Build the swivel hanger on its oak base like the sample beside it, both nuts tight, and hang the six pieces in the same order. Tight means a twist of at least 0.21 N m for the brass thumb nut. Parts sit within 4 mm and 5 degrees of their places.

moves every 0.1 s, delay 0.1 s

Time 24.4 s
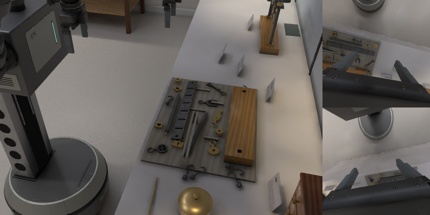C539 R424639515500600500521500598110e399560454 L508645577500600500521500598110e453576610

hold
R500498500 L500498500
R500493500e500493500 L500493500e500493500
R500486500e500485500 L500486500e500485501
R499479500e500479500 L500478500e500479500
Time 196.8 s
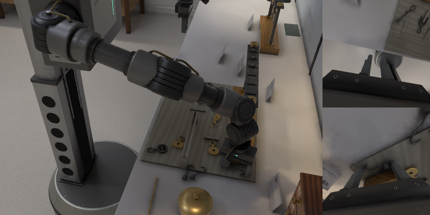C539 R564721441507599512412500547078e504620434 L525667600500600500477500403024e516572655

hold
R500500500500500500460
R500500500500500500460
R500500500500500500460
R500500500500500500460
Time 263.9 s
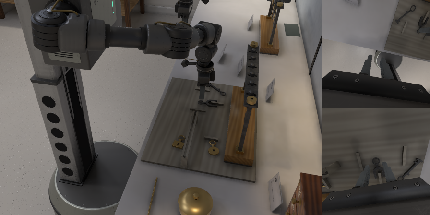C539 R543711536500600500513500599037e510621490 L525667600500600500477500403024e517572655

R499521500
R499520500
R500516499
R500511500
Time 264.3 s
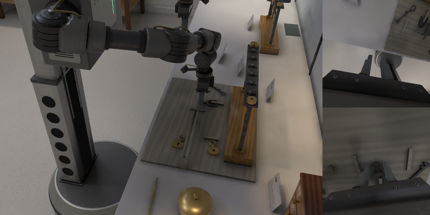C539 R542719536500600500513500599037e509626492 L525667600500600500477500403024e517572655

R500505500
R500502500
hold
R500500500500500500497
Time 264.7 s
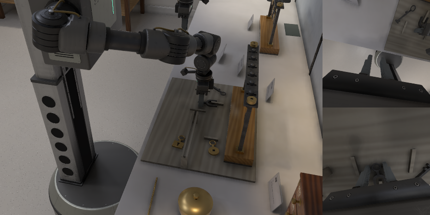C539 R542722536500600500513500599036e508628492 L525667600500600500477500403024e517572655

hold
hold
R500500500500500500497
hold
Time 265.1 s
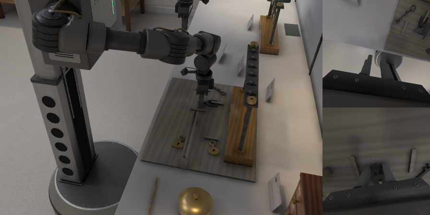C539 R543722536500600500513500599030e508628492 L525667600500600500477500403024e517572655

R500500499500500500497
hold
R500500500500500500497
hold
hold
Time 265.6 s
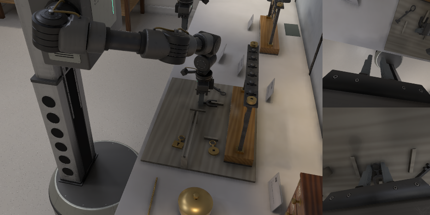C539 R543722536500600500513500599027e508628492 L525667600500600500477500403024e517572655

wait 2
R499485500e505487494
R499468499
R500449498500499500500
R501440498500496501500e507457489
